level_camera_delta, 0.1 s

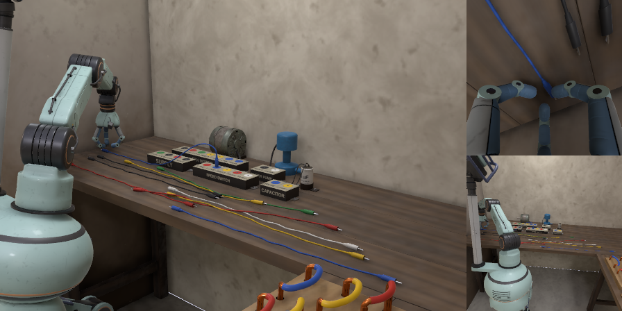R -508 537 2103, -8 99 7, -98 -9 18, 27, tips 0 -22 132, 19 11 133, -19 11 132. Base. Camera 560, 0 26 96, 100 1 0

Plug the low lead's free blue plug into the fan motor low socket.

R500521496500499500501t500500500i500500500m500500500 B500500500
